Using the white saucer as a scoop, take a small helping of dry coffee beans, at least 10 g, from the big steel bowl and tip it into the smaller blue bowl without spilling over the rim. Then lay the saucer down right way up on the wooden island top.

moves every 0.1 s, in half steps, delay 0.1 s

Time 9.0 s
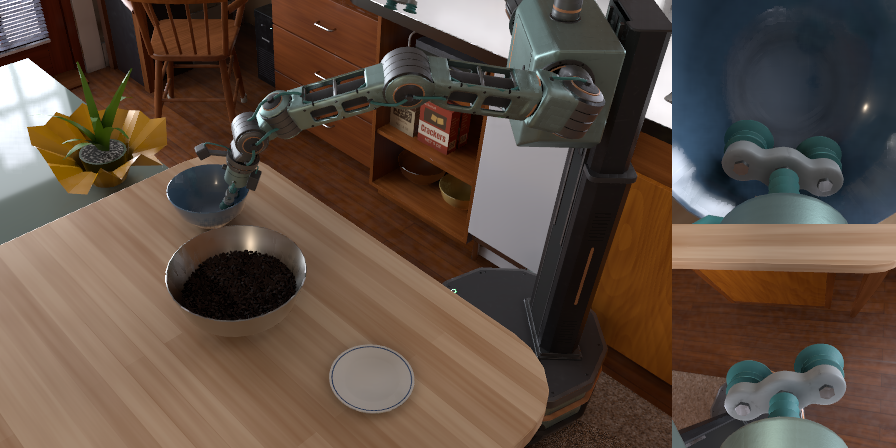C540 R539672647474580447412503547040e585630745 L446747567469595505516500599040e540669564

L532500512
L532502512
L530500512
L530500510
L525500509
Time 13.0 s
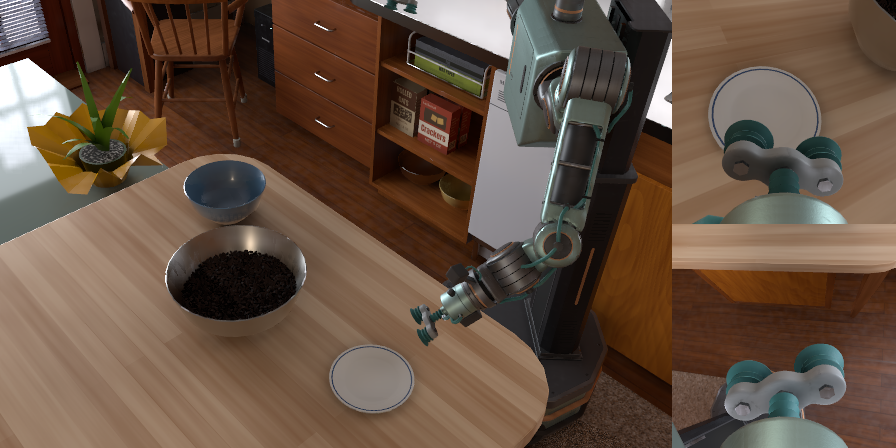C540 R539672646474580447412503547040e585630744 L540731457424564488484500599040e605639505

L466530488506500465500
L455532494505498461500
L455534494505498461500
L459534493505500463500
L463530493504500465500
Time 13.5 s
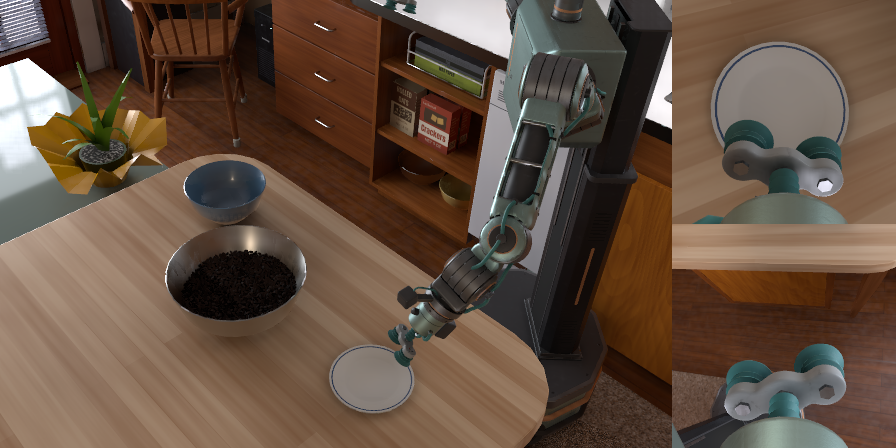C540 R539672647474580447412503547040e585630744 L529740454449585492484500599040e591643507

L471524496502500471500
L480518499503500477500
L490510499502500488500
hold
hold
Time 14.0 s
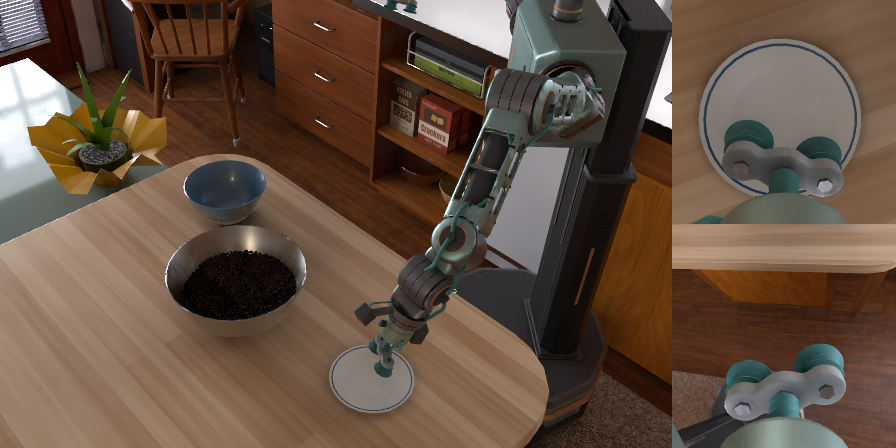C540 R539672647474580447412503547040e585630744 L523744453467594495484500599040e579651509

hold
hold
hold
L500502502
hold
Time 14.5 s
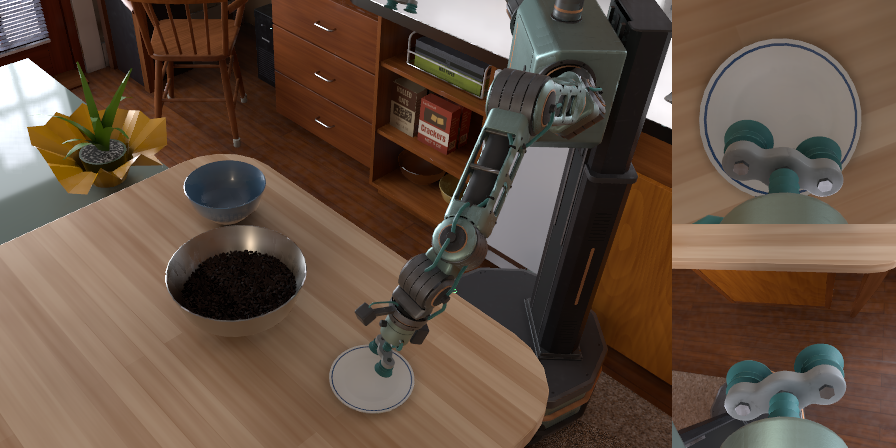C540 R539672647474580447412503547040e585630744 L523744453467594495484500599040e579651509

L502502502
hold
hold
L498514498501500492500
L492528497502500486500
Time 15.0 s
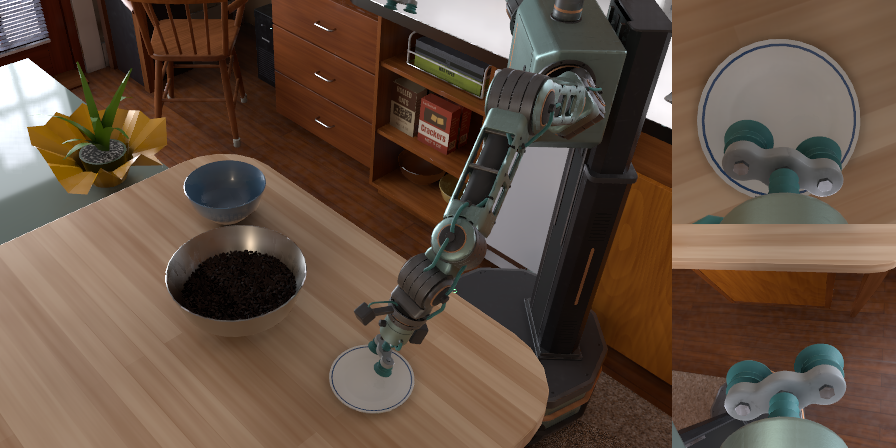C540 R539672647474580447412503547040e585630744 L523745453469595495484500599040e578652509

L485542496502500482500
L485548496502500482500
L490546497502500486500
L496536501501500494460
L504526501
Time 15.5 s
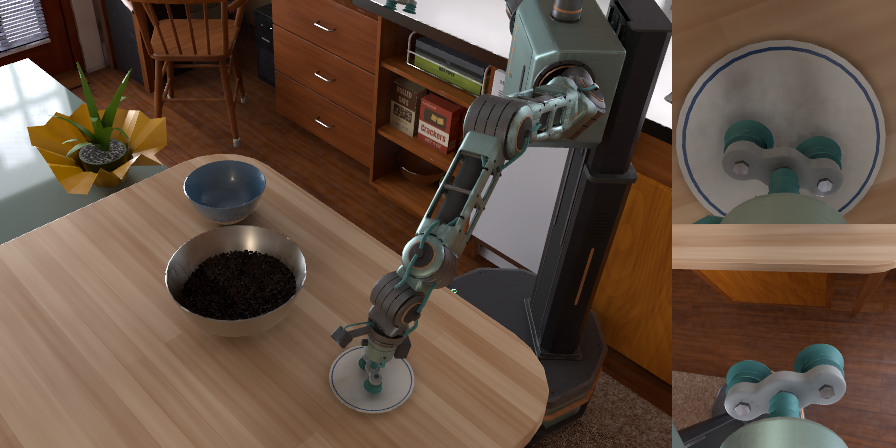C540 R539672646474581447412503547040e585630744 L519755452482598497484500599040e572662508

L506518501
L504508501500500500500
L502504500
hold
hold
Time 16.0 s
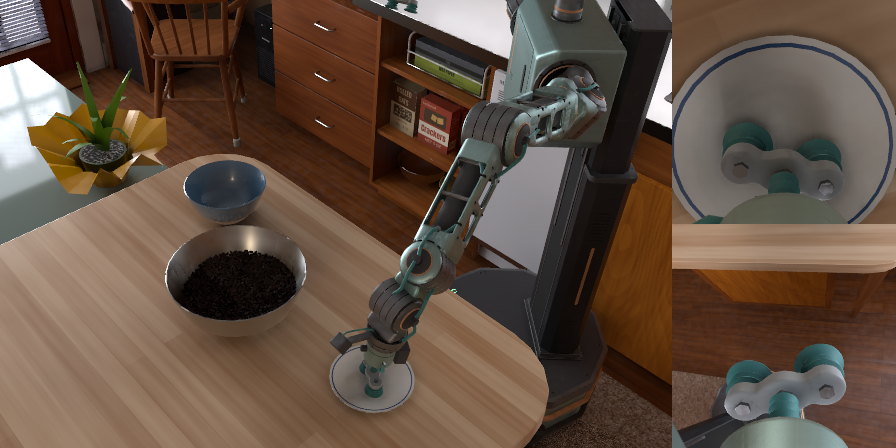C540 R540672647474580447412503547040e585630744 L519758452482598497484500599000e571665508

hold
hold
hold
hold
L493520479
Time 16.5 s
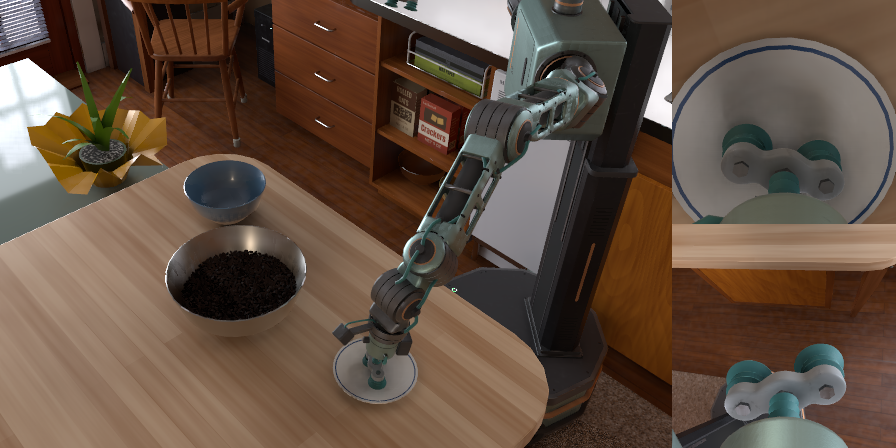C540 R539673648474580446412503547040e582628738 L520757454483598496484501599000e572673505

L495506489502502504500
L489478505
L482452518499502506500
L467426528499502510500
L454416534498504516500e497414543
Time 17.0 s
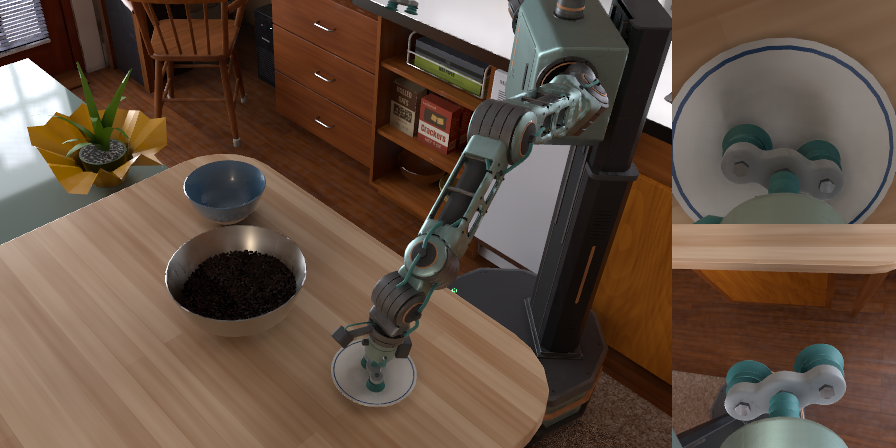C540 R539672646474581447412503547040e583629740 L519752453480598497484500599000e572667507

L438420536499506522500
L424430534499506526500
L415444531502506530500
L409448532502506532500
L406448536500506532500e504446532
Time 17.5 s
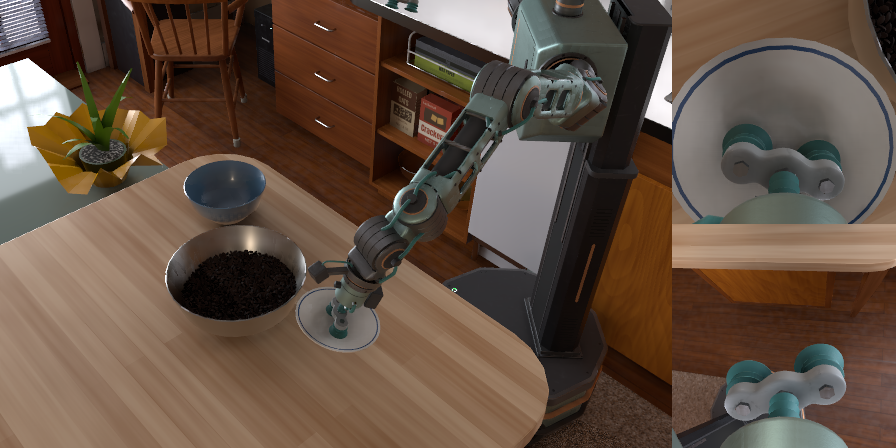C540 R540672648474580446412503547040e583629739 L501731464460591496489499599000e573656511

L405448542498506533500
L405450548498506534500
L404450554499508536500
L404458554499508536500
L400466551499508536500
